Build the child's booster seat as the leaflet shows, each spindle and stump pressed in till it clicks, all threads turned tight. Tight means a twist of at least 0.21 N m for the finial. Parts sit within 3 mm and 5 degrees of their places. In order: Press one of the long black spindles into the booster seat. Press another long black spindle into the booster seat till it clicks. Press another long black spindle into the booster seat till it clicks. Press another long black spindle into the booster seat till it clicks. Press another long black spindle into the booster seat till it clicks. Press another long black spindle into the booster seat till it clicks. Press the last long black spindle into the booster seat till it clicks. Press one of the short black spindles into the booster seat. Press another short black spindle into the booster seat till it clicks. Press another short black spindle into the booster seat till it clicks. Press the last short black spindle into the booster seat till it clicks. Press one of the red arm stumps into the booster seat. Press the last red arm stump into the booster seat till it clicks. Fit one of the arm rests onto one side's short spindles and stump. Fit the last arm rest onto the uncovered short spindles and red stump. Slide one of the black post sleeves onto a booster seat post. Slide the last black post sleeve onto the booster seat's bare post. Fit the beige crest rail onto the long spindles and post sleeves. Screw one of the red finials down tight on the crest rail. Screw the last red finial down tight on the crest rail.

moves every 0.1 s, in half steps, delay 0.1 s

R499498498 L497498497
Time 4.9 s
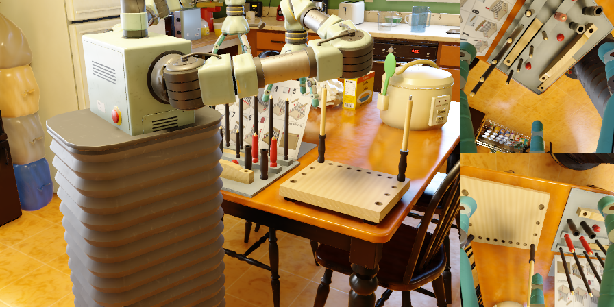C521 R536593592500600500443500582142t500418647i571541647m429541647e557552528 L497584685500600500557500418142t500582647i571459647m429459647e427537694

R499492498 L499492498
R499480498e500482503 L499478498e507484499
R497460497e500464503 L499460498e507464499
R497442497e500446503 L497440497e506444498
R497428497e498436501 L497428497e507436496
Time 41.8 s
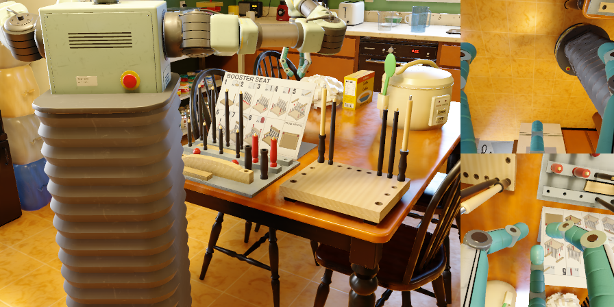C521 R545592667500600499445501584026t500479647i518510646m482511647e558552597 L355564691500600500600500497142t500582647i571459647m429459647e307517641

R362512600500490500500e438504628
R362516600500490500500e428504629
R364524599502490499500e420504625
R370532597503492500500e415508616
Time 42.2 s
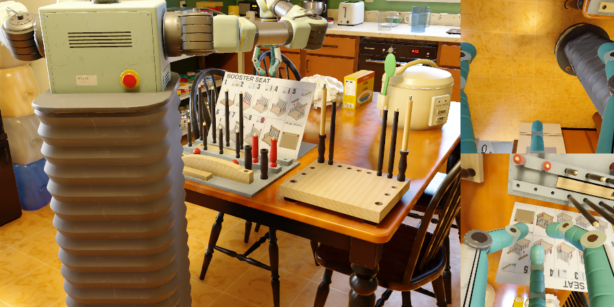C521 R522595684500600499441501581026t500479647i518510646m482511647e549552617 L355564691500600500600500497142t500582647i571459647m429459647e307517641

R382548586503492500500e415524601
R400562571501492502500
R432570547
R462564524
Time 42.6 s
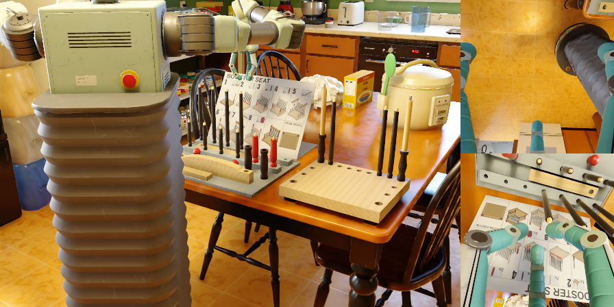C521 R502605699500600499437501578026t500479647i518510646m482511647e533557636 L355564691500600500600500497142t500582647i571459647m429459647e307517641

R487542506
R499520498
R500504497
hold
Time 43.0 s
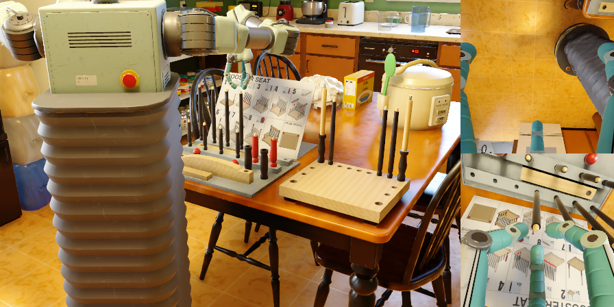C521 R500610700500600500437500577026t500479647i518510646m482511647e532560637 L355564691500600500600500497142t500582647i571459647m429459647e307517641

hold
R499514498502498499500
R500530497502496499500
R500546497
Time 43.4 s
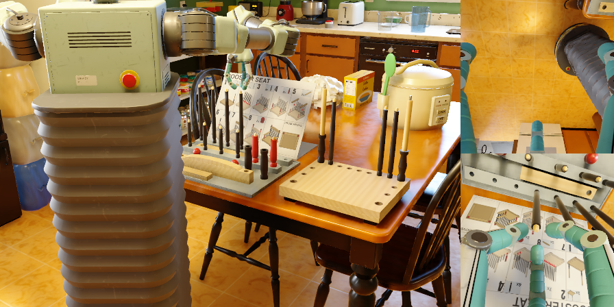C521 R500612700500600500436500577026t500479647i518510646m482511647e531561637 L355564691500600500600500497142t500582647i571459647m429459647e307517641

R500546497t500504500i497498500m504498500
R500536497t500505500i492495500m505497500
R500522497t500505500i496498500m505497500
R500510497t500505500i496498500m505497500
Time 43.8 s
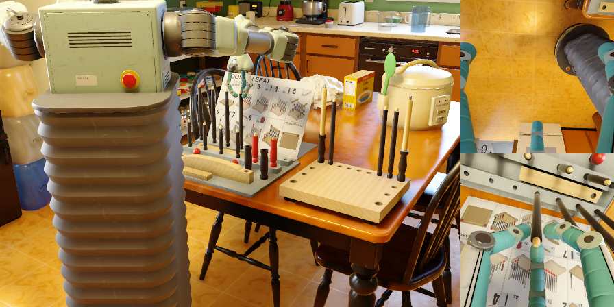C521 R501619700500600500435500576017t500483647i514508647m485509647e531565636 L355564691500600500600500497142t500582647i571459647m429459647e307517641

Rt500505500i497498500m505497500
Rt500510495i486492492m514492492
R499494496t500519488i474485481m525486481
R500476497t500520487i473485479m526485479
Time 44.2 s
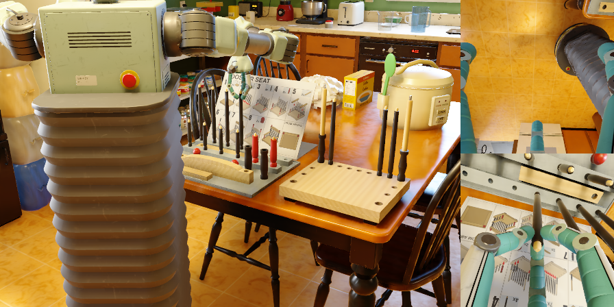C521 R501620700500600500435500576008t500488646i511506646m489506646e531566636 L355564691500600500600500497142t500582647i571459647m429459647e307517641

R502450496t500517490i477487483m522487483
R517420489500502500500i477488484m522488484
R536404475500506500500
R573408454500508500500t500516491
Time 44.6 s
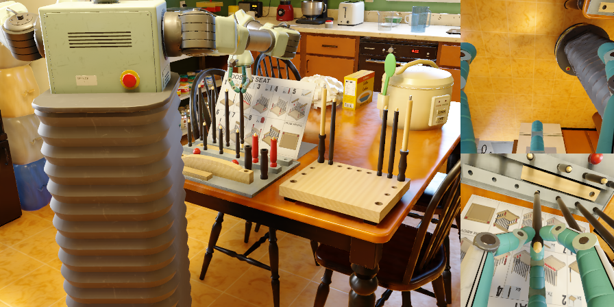C521 R503610699501600500436500577008t500488645i511506646m490506646e533560635 L355564691500600500600500497142t500582647i571459647m429459647e307517641

R602424435498510501500
R627448421498508501500
R636466417498510501500
R641482415500508500500
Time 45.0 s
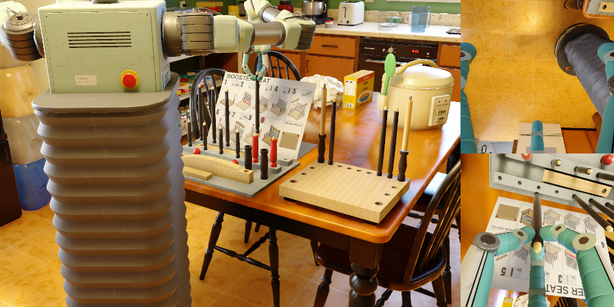C521 R518601690500600500440500580008t500488645i511506646m490506646e542554627 L355564691500600500600500497142t500582647i571459647m429459647e307517641

R641492415500510500500
R641498415499510498500
R639500414499510498500
R639500414499510498500
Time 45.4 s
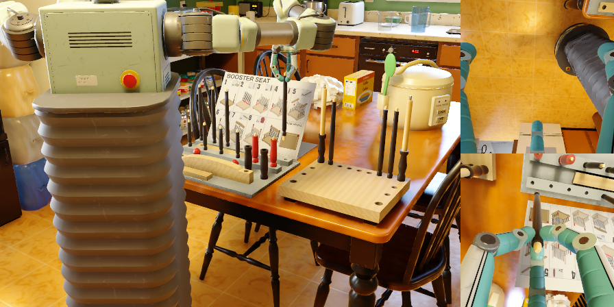C521 R542600676500600500444500583008t500488645i511506646m490506646e553552609 L356564691500600500600500497142t500582647i571459647m429459647e307517641

R638500412500508500500
R638500410500510500500
R637500408500508500500
R634500405500510497500
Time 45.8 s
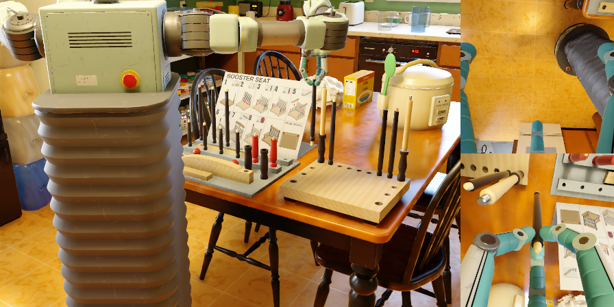C521 R565600662500600500449500586008t500488645i511506646m490506646e559549594 L356564691500600500600500497142t500582647i571459647m429459647e307517641

R632500405500510497500
R629500402500510497500
R625500400500508500500
R608500399500508500500
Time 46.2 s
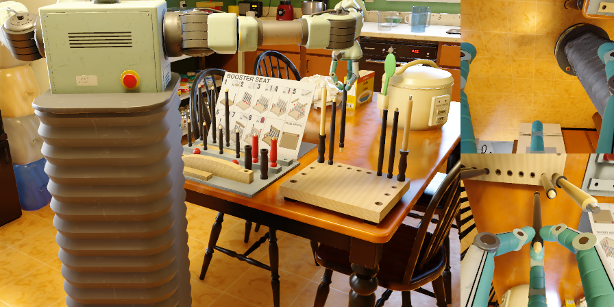C521 R587601647500600500453500589008t500488645i511506646m490506646e561547582 L356564691500600500600500497142t500582647i571459647m429459647e307517641

R588500400500508500500
R554506400499508498500
R527514402
R507526421500506497500
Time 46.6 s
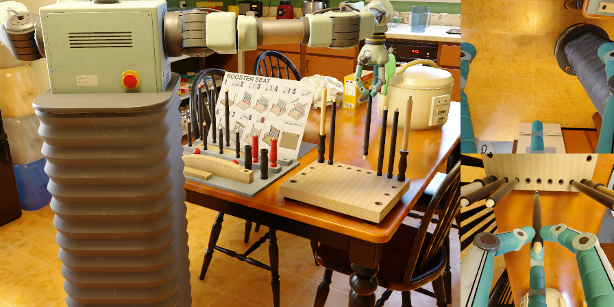C521 R602602631500600500457500590008t500488645i511506646m490506646e562545574 L356564691500600500600500497142t500582647i571459647m429459647e307517641

R500534448
R498528476
hold
hold
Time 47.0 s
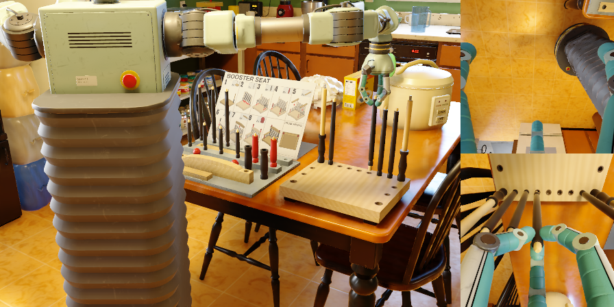C521 R602607622501600500459500591008t500488645i511506646m490506646e561542564 L355564691500600500600500497142t500582647i571459647m429459647e307517641

R497498497
hold
hold
R496496498
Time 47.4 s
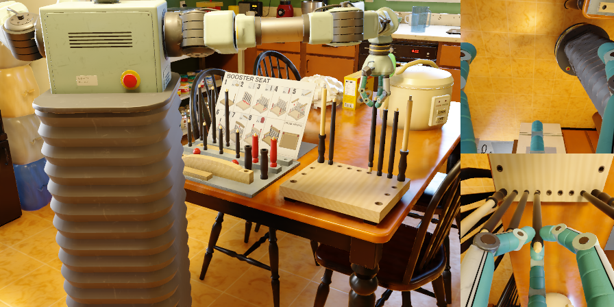C521 R602608622501600500459500591008t500488645i511506646m490506646e561542564 L356564691500600500600500497142t500582647i571459647m429459647e307517641

R496498501
R495500504
R497502503
R497504500
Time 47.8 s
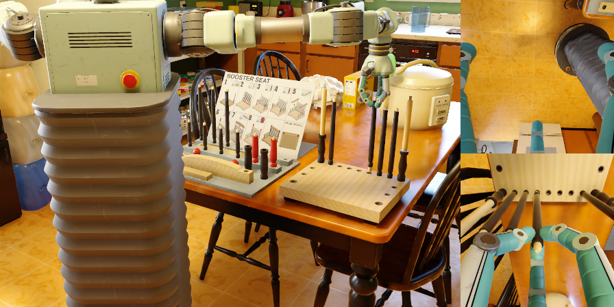C521 R602608622501600500459500591008t500488645i511506646m490506646e561542564 L355564691500600500600500497142t500582647i571459647m429459647e307517641

R497504497
R497504497
R497506497
R497510497
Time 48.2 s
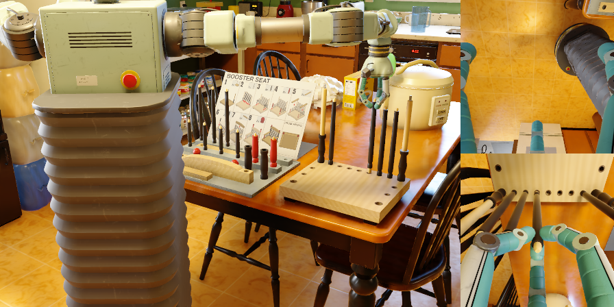C521 R602609623501600500459500591008t500488645i511506646m490506646e561543565 L356564691500600500600500497142t500582647i571459647m429459647e307517641

R497512497
R499512496
R500510494501500502500
R500510494
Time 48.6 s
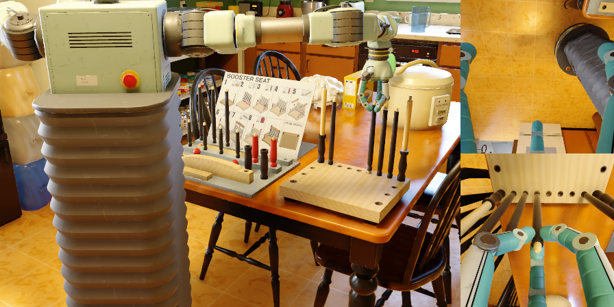C521 R602612622501600500459500591008t500488645i511506646m490506646e561543565 L355564691500600500600500497142t500582647i571459647m429459647e307517641

R499510496
R497510497500500500500
R497512497
R497512497
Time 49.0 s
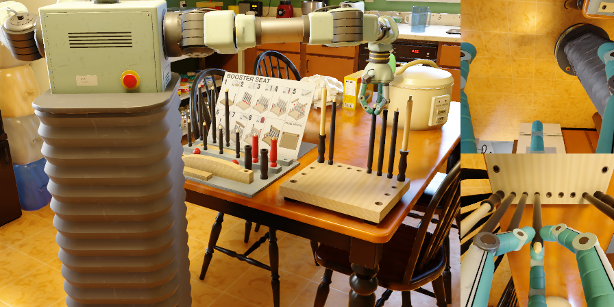C521 R603614622500600500459500591008t500488645i511506646m490506646e561543565 L355564691500600500600500497142t500582647i571459647m429459647e307517641

R497516497
R499516498i476488483
R499516498
Rt500517490i475487482m524487483
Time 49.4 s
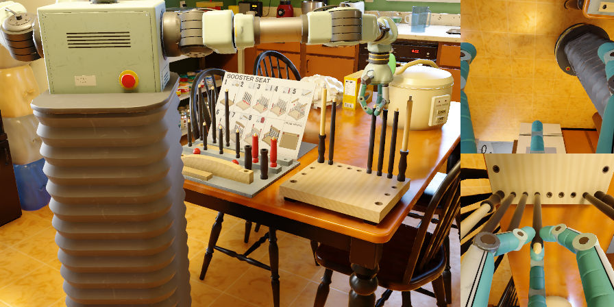C521 R602614622501600501460500591008t500489645i510506645m489506646e561543565 L355564691500600500600500497142t500582647i571459647m429459647e307517641

hold
Rt500518489i475486482m525486482
Rt500519489m525486481
R499510498t500511494i485491491m515491491
R499500498t500501500i498499500m502499500
R499496498t500499500i501501500m499501500
R499494498t500498500i502501500m498501500
R497484497t500497499i502502499m498502499
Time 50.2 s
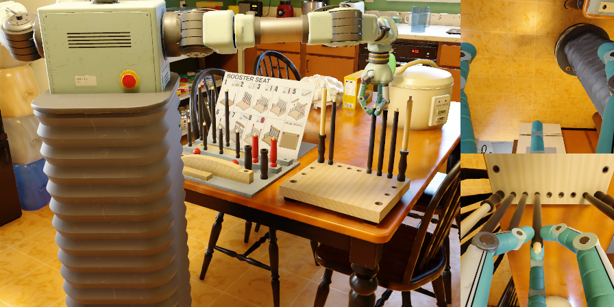C521 R602614622500600500459500591012t500487646i512506646m488507646e561543565 L355564691500600500600500497142t500582647i571459647m429459647e307517641

R497462497
R493432501
R484402506500498500500e500496500
R466390521500496500500t500499501i501501501m498501501e501502507
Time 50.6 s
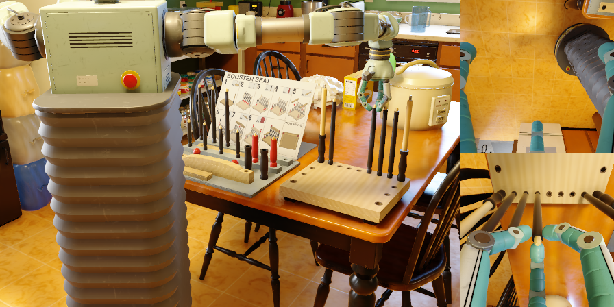C521 R602608622500600500459500591016t500484645i514508645m486508645e561542564 L356564691500600500600500497142t500582647i571459647m429459647e307517641

R435396544500494500500t500498501i502501501e501504520
R406416569500492500500t500496501i504502501m496502501
R385444587500492500500
R374468593500492500500t500497501
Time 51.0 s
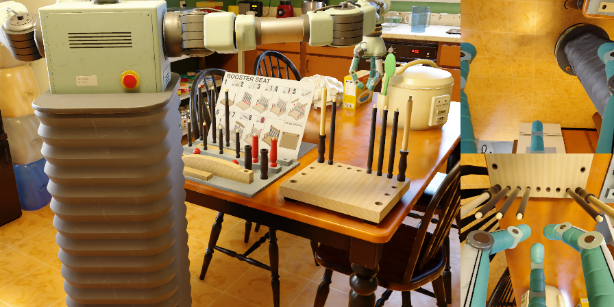C521 R594593628500600500457500590020t500482646i515509646m484509646e561542566 L355564691500600500600500497142t500582647i571459647m429459647e307517641

R368488595500492500500
R368500595500492500500
R366508595498490501500
R368512595500492500500
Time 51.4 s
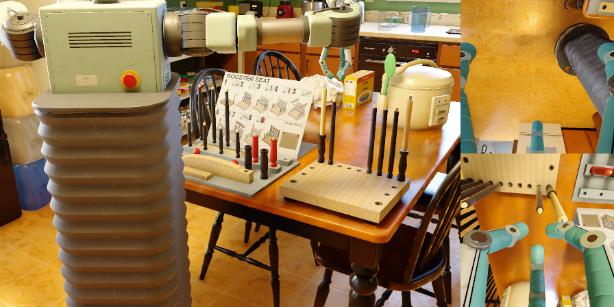C521 R574590644501600500452500588025t500479647i517510646m482510647e562544575 L355564691500600500600500497142t500582647i571459647m429459647e307517641

R367512597501492502500
R367512597501492502500
R367512597501492502500
R367512597500490500500
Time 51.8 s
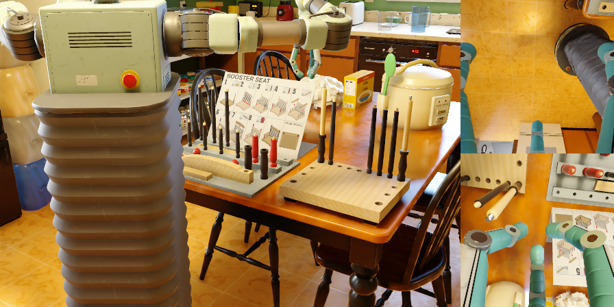C521 R552592660500600500448500586025t500479647i518510646m482510647e559549592 L356564691500600500600500497142t500582647i571459647m429459647e307517641

R368512595500492500500
R367512597501492502500e441510626
R368512595501492502500
R368512595501490502500
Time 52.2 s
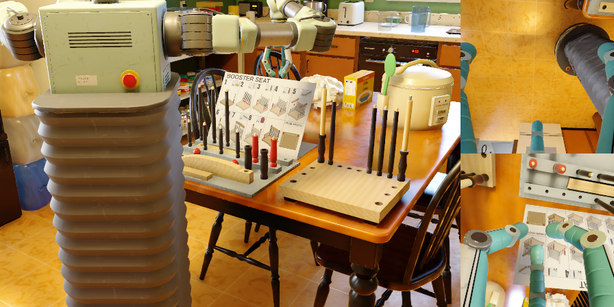C521 R528595679500600500444500583025t500479647i518510646m482510647e549553616 L355564691500600500600500497142t500582647i571459647m429459647e307517641

R368514595e415502619
R368518595502492499500
R368524595502492499500
R376532589502492499500
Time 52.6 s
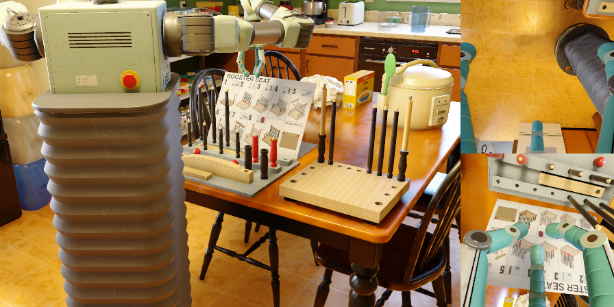C521 R509598693500600499441500580025t500479647i518510646m482510647e539553631 L355564691500600500600500497142t500582647i571459647m429459647e307517641

R391544579501492502500
R417550560501494502500
R447554537
R474544516
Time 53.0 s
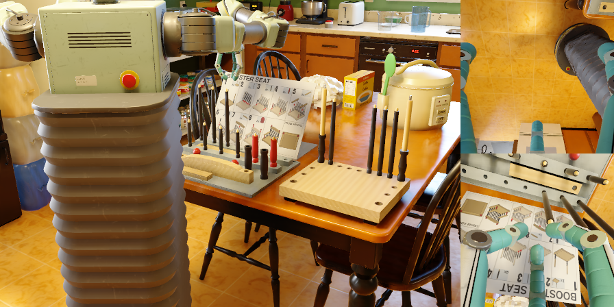C521 R490604707500600499437500578025t500479647i518510646m482510647e523556645 L355564691500600500600500497142t500582647i571459647m429459647e307517641

R491528502503498500500
hold
hold
hold
